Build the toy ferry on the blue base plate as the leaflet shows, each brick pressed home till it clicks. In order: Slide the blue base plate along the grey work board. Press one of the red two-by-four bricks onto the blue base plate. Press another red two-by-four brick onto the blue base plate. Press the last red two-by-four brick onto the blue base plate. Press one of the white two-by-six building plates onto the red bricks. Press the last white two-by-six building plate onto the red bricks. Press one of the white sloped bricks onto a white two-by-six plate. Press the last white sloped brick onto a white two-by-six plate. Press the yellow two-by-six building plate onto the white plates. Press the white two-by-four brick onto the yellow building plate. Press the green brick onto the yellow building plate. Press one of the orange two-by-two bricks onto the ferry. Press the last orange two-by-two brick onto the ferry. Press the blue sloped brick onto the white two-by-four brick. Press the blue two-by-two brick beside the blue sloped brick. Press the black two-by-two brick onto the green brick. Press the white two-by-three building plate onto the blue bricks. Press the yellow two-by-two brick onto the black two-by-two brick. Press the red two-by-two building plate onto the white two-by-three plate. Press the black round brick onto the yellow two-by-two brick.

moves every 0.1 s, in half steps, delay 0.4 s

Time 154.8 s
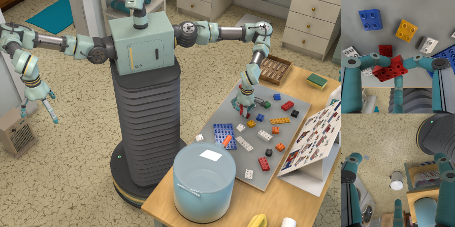C547 R374767515500600500596500527142t500418647i571541647m429541647e338718575 L588837569500600504494504400030t500519631i522489632m478488632e613765631

L460522446500492500500
L479518471
L491510489
Lt500497499i489503494
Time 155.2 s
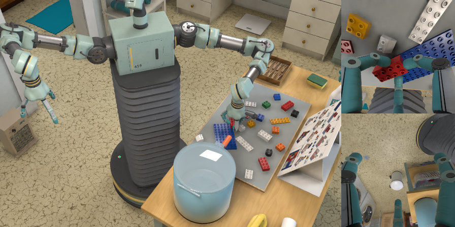C547 R374767515500600500596500527142t500418647i571541647m429541647e338718575 L576839553500600505502505400030t500519631i522488633m478488632e611770613

hold
hold
Lm511503494
hold
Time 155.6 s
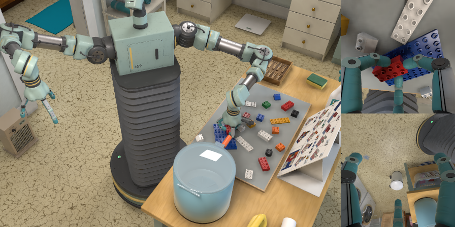C547 R374767515500600500596500527142t500418647i571541647m429541647e338718575 L572842547500600505505505400030t500519631i522488633m478488632e608773604

hold
L502498504
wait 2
Lt500498499
hold
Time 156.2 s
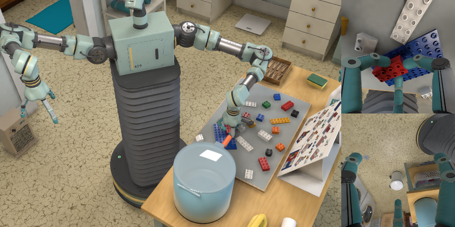C547 R374767515500600500596500527142t500418647i571541647m429541647e338718575 L572842547500600505504505400030t500519631i522488633m478488632e608773604

hold
L508498506501502498500i488502494
L515500510501506498500
L515502510
L510506507
L502508504
L501508503
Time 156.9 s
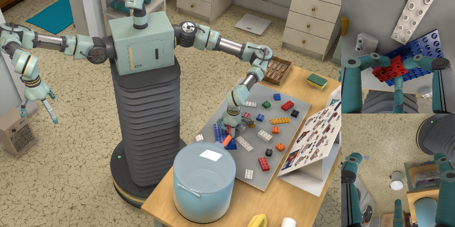C547 R374767515500600500596500527142t500418647i571541647m429541647e338718575 L572842547500600505504505400030t500519631i522488633m478488632e608773604

L501504503m512502494
L503502502
L502500504
L499498504
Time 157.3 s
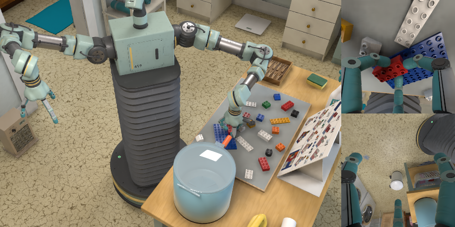C547 R374767515500600500596500527142t500418647i571541647m429541647e338718575 L574843548501600505502505400030t500519631i522488633m477488632e609773606

L498498503t500498500
L496498502
L498498499
hold
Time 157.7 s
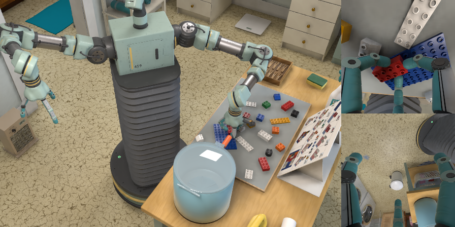C547 R373767515500600500596500527142t500418647i571541647m429541647e338718575 L574844548501600505502505400030t500519631i522488633m478488632e609774606

L500500500
L501502503
L501506503t500499499
L501508503
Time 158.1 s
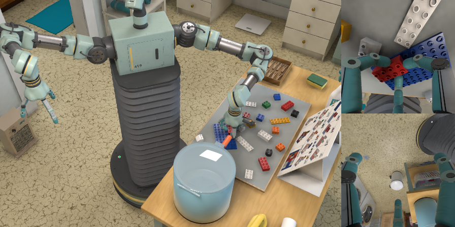C547 R374767515500600500596500527142t500418647i571541647m429541647e338718575 L574844548501600505502505400030t500519632i522488633m478488632e609774605

L501508503
L501508503
hold
hold
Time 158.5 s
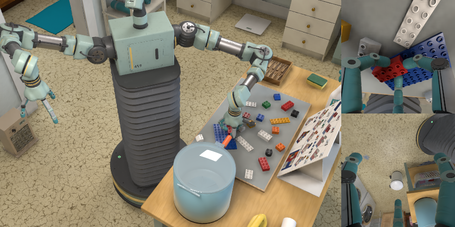C547 R373767515500600500596500527142t500418647i571541647m429541647e338718575 L574844548501600505502505400030t500519632i522488632m478488632e609774605

L501502503i494501498m506501498
L501496503t500500501i499500500m501500500
L501484503t500502500i501499500m499499500
L499470504t500503500i503499500m497499500
L499458512t500505500i504498500m496498500
L499456526497500501500t500508500i505497500m496497500
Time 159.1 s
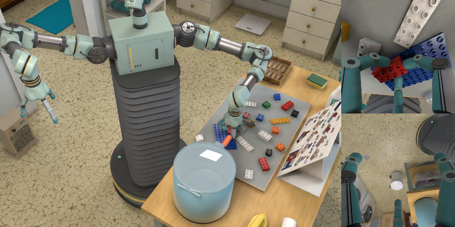C547 R373767515500600500596500527142t500418647i571541647m429541647e338718575 L574845548501600505502505400030t500519631i522488632m478488632e609774605

L501470559493498500500t500508500i502498500m499498500
L500486585489496502500t500506501
L501502573
L499510543
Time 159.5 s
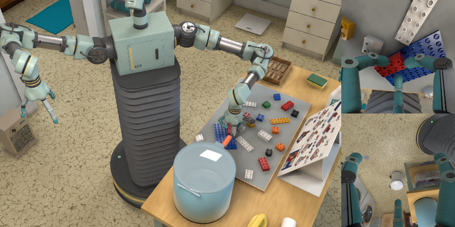C547 R374767515500600500596500527142t500418647i571541647m429541647e338718575 L574840549501600505502505400037t500523632i525486632m475486632e609772606

L499514512
L500516500
L499524497
L500534500
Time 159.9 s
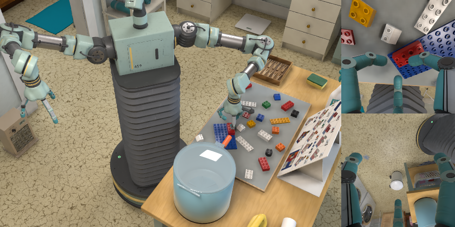C547 R374767515500600500596500527142t500418647i571541647m429541647e338718575 L574838560500600500503500400044t500530632i527485632m474485632e612770618

L500542500
L500550500t500502502
L501546503
Lt500506506
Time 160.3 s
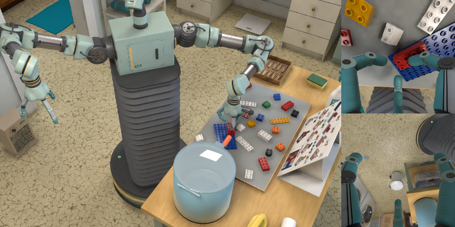C547 R373767515500600500596500527142t500418647i571541647m429541647e338718575 L574842560500600500503500400044t500528631i527485632m474485632e612771619

hold
L500536510t500508510
Lt500510511
Lt500511512
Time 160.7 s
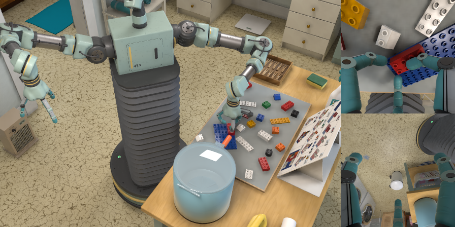C547 R373767516501600500596499527142t500418647i571541647m429541647e338718575 L574844559501600495504495400041t500525625i527485632m474485632e611772619

L501510513t500514513i501499500m498499500
L500466517t500516514
L501438516t500518514
L501426506
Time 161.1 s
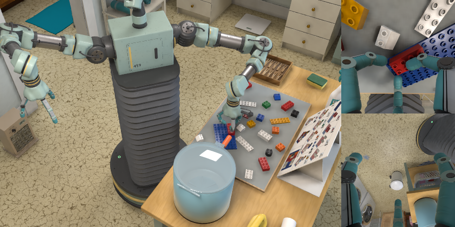C547 R373767515500600500596500527142t500418647i571541647m429541647e338718575 L574844558500600494504494400041t500524625i527485632m474485632e612772620

L507438490504506501500t500501500
L517458468503512499500t500492494
L538478434503526499500t500491493
L558492401500542500500t500494496e489488427
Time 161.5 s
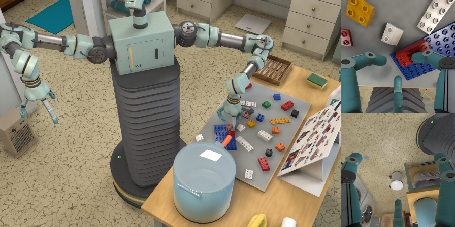C547 R374767515500600500596500527142t500418647i571541647m429541647e338718575 L575837560500600499503499400054t500541639i527484632m472484632e612769620

L574500378500558500500t500497498e483490411
L580504368500570500500
L580506366498576499500
L580508368498578499500
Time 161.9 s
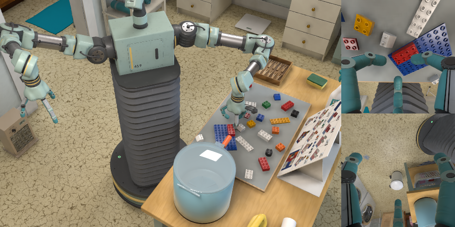C547 R373767515500600500596500527142t500418647i571541647m429541647e338718575 L579832551500600500491500400049t500533633i527484632m472484632e611767613

L577508373498574499500
L574510378498564499500
L562512395497550498500
L549516417497536498500
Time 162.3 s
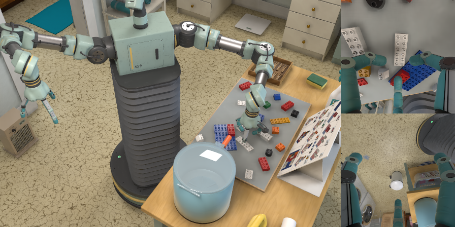C547 R374767515500600500596500527142t500418647i571541647m429541647e338718575 L593833528499600501451500413048t500532633i527484632m472484632e607766597

L533514448497522498500
hold
L506502495498504499500
hold
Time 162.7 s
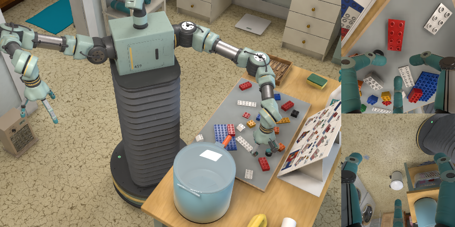C547 R374767515500600500596500527142t500418647i571541647m429541647e338718576 L603835511499600501427500431048t500532633i527484632m472484632e600766582

L501498503
hold
hold
hold
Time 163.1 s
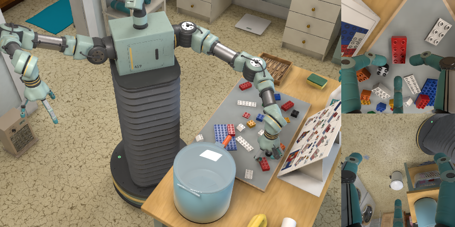C547 R374767515500600500596500527142t500418647i571541647m429541647e338718576 L606837506500600500423500437048t500532633i527484632m472484632e595767575

hold
L498512503
L495528504
L495542504
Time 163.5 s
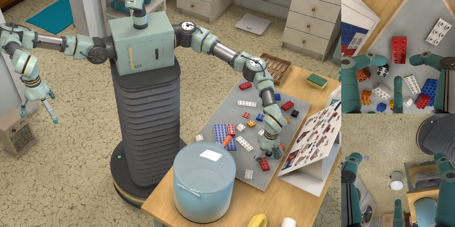C547 R374767515500600500596500527142t500418647i571541647m429541647e338718576 L606837505500600500423500437048t500532633i527484632m472484632e595767575

L496544502
L499536502
L499522502
L501510503
hold
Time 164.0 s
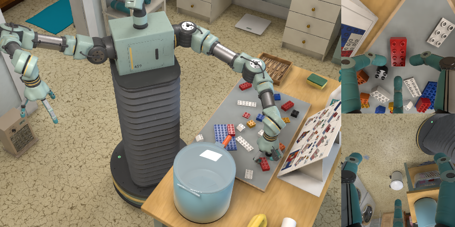C547 R373767515500600500596500527142t500418647i571541647m429541647e338718576 L605841506500600500423500437048t500532633i528484632m472484632e594769574

hold
hold
Lt500496500i496503500m504503500
hold
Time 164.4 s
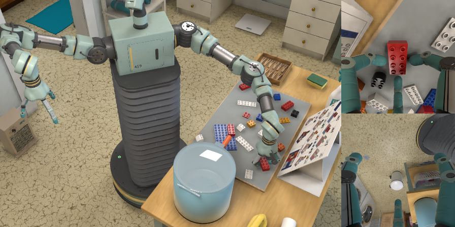C547 R374767515500600500596500527142t500418647i571541647m429541647e338718576 L605846505500600500423500437048t500532633i527484632m472484632e593772574

hold
Lt500497500i496502500m504502500
Lt500494500i496502500m504502500
Li496502500m504502500
Lt500501500i501500500m504502500
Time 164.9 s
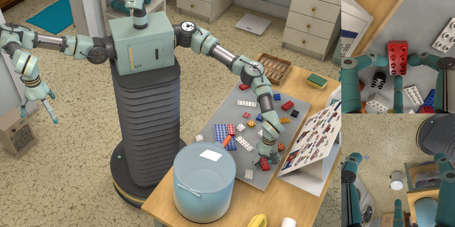C547 R374767515500600500596500527142t500418647i571541647m429541647e338718576 L605846505500600500423500437040t500528633i524486632m475486632e593772574

Lt500500499i498502499m501501500
Lt500497498i495504497m504502498
Lt500494497i491505495m506504496
Li493504496m505503496
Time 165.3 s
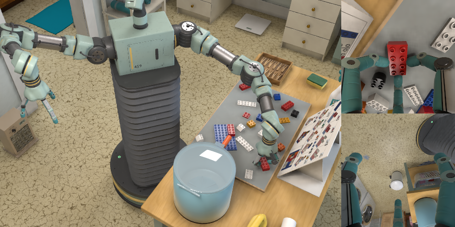C547 R373767515500600500596500527142t500418647i571541647m429541647e338718576 L605846505500600500423500437035t500525633i522486633m479488633e593772574

Lm505503497
Li494505497
Lm504502498
hold
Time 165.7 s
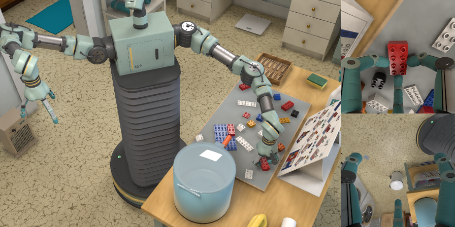C547 R374767515500600500596500527142t500418647i571541647m429541647e338718576 L605846505500600500423500437033t500526633i521486632m480489632e593772574

hold
L487480515500502500500
L473464532i494507496
L448452559500504500500
L426456583500506500500
L410464600497508501500t500494497i493507496m504503498
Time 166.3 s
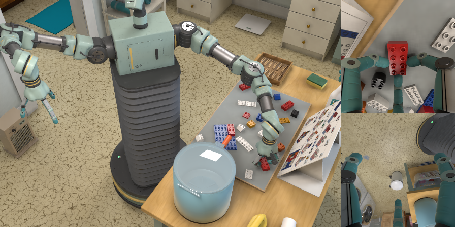C547 R374767515500600500596500527142t500418647i571541647m429541647e338718576 L605846505500600500423500437033t500526633i521486632m480489631e593772574

L402472608497508501500i492508495m505503498
L401480609499510502500t500493496
L398486610501510503500
L398490610501510503500
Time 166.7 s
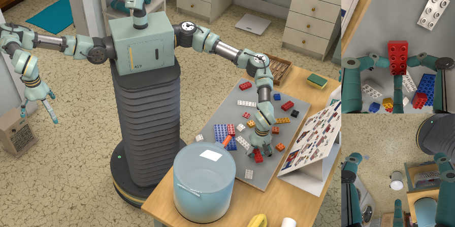C547 R374767515500600500596500527142t500418647i571541647m429541647e338718576 L595839517501600499420500439033t500526633i522487632m481489631e602767587

L398494610499510502500
L403498606500508500500
L411500599500506500500
L427504581502504501500
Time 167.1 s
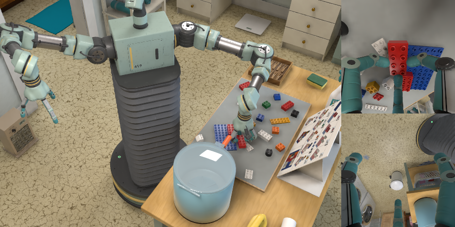C547 R374767515500600500596500527142t500418647i571541647m429541647e338718575 L578836535500600498417499444033t500526633i522487632m481489631e608766599

L445508562501504503500i492509494
L468508536
hold
hold
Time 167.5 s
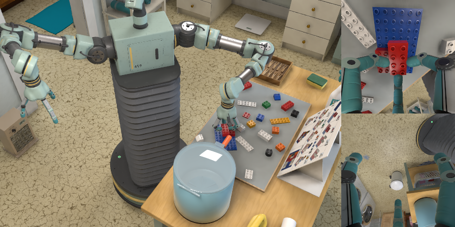C547 R373767515500600500596500527142t500418647i571541647m429541647e338718575 L562836552501600497415499447032t500526633i522487632m481489631e609767605

hold
L500508500497502501500
L499518497493502503500
L501526498
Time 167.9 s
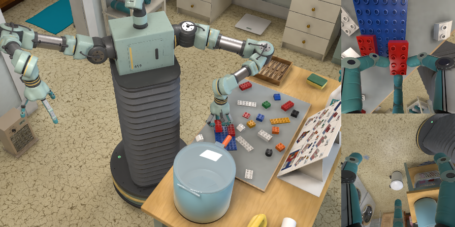C547 R374767515500600500596500527142t500418647i571541647m429541647e338718575 L558837556499600497414498448032t500526633i522487632m481489631e609768606

L501528498
L502524501i492509494m503502499
L502520501
L501510503
hold
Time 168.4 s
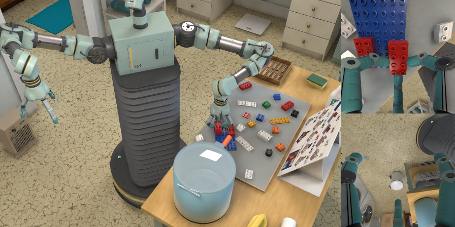C547 R373767515500600500596500527142t500418647i571541647m429541647e338718575 L558840556499600495414496449032t500526633i522487632m481489631e610770606

L498500503
hold
L497500501
hold
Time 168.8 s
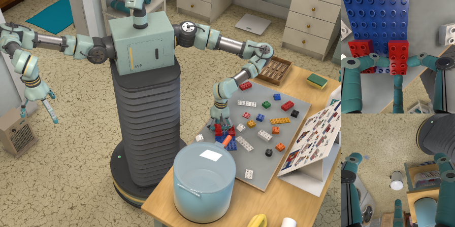C547 R374767515500600500596500527142t500418647i571541647m429541647e338718575 L558844555498600495414496449033t500526633i522487632m481489631e609772607

L500500500
L502500501
Li492510494m502502499
L501502503
L501506503
L499508502
L499510502
hold
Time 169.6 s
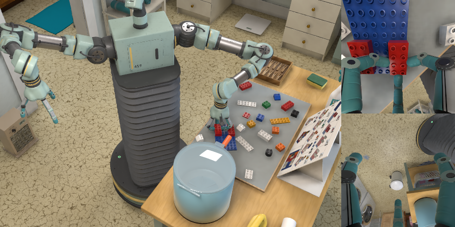C547 R373767515500600500596500527142t500418647i571541647m429541647e338718575 L558844555498600494414496449033t500526633i522487632m481489631e609772607

hold
hold
L501502503t500495497i493507496m501501500
L501496503500500500500t500498499i498503499
L501484503t500501500i501500500m499500500
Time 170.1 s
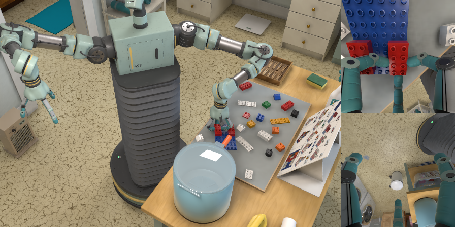C547 R373767515500600500596500527142t500418647i571541647m429541647e338718575 L558845555498600494414495449033t500526632i522487632m481490631e609772607

L500470500t500502500i502499500m498499500
L500458493500500500500t500504500i503498500m497498500
L499456480503500499500t500504500i503498500m497498500
L502470448508500498500t500502500m496497501
L501488421512502496500m496497501
L501502431
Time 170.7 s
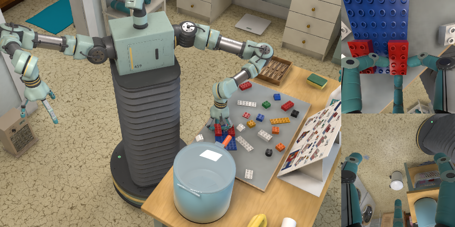C547 R374767515500600500596500527142t500418647i571541647m429541647e338718575 L558843555498600494414496449035t500527632i523487632m480489631e609771607

L500510461
L500512493
L501516506m499499501
L500524507
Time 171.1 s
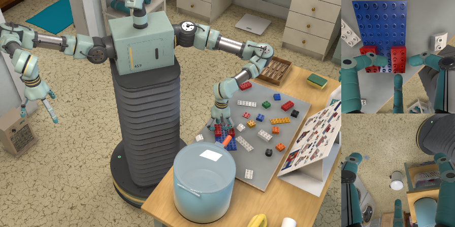C547 R373767515500600500596500527142t500418647i571541647m429541647e338718575 L558838548499600498414498449042t500530632i526485632m476487632e608769599

L501534506
L501544503
L501552506
L502546504m496500506
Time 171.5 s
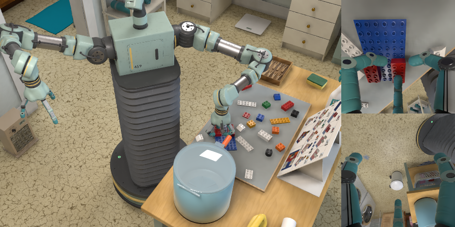C547 R373767515500600500596500527142t500418647i571541647m429541647e338718576 L558840544500600500414500450044t500530632i526485632m474485632e606771595

Lm494501510
Lm494501511
Lm492501513
Lm491501515
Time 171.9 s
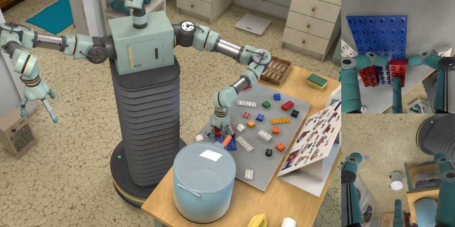C547 R373767516500600500596500527142t500418647i571541647m429541647e338718575 L558844545500600501414501449042t500530632i526485632m478485623e605773594

Lm490500516
L503500495t500502500i502499500m487499517
L503446488
L508414498m485498516
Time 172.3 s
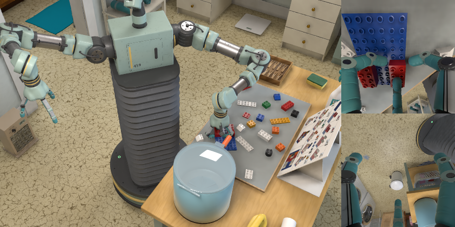C547 R373767515500600500596500527142t500418647i571541647m429541647e339718575 L558845545501600502414502449041t500530632i526485632m479486622e605773594

L515412525m487498510
L526428564m501499498
L542452601m507499494
L555470625500502500500m507500493
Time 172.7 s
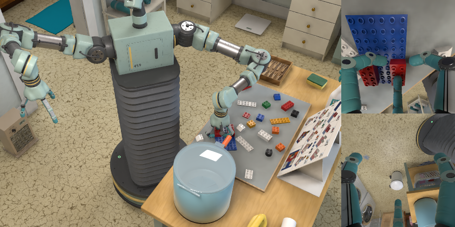C547 R373767515500600500596500527142t500418647i571541647m429541647e338718575 L558840543500600501414501450048t500532632i527484632m471486636e605769594

L563486635m504500496
L566496634t500500501
L566504634502502501500
L564506636
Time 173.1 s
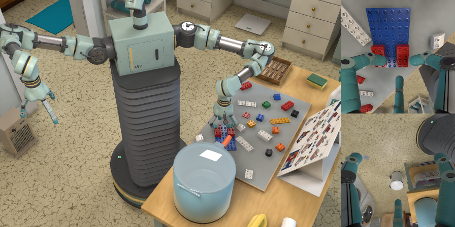C547 R373767515500600500596500527142t500418647i571541647m429541647e338718576 L562830551500600500414500450050t500532632i528484632m468484637e609764603

L564508636500504500500
L563510638
L563514638500504500500
L564516636e434466661
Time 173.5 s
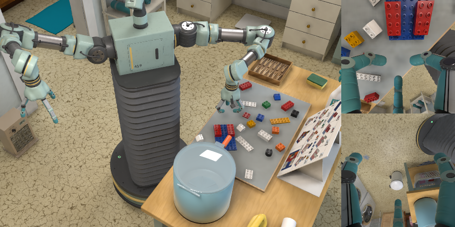C547 R374767515500600500596500527142t500418647i571541647m429541647e338718575 L574829576500600500413500451048t500532633i528484632m472484633e613760638

L564516633e425464645
L562518629500502500500e420470627
L558520624
L549522609
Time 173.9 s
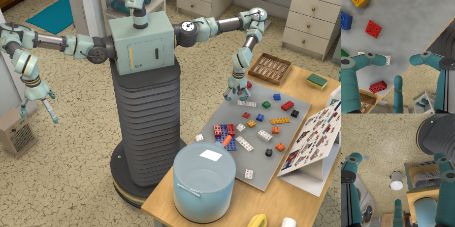C547 R374767515500600500596500527142t500418647i571541647m429541647e338718575 L585831599500600500412500453048t500532633i528484632m472484633e605754668

L538520586
L525514556
L514508529
hold
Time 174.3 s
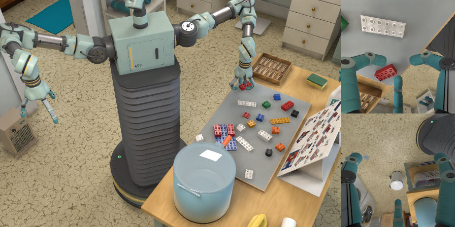C547 R374767515500600500596500527142t500418647i571541647m429541647e338718575 L595834618499600500411499454048t500532633i528484632m472484633e595750684

hold
hold
hold
L498512503
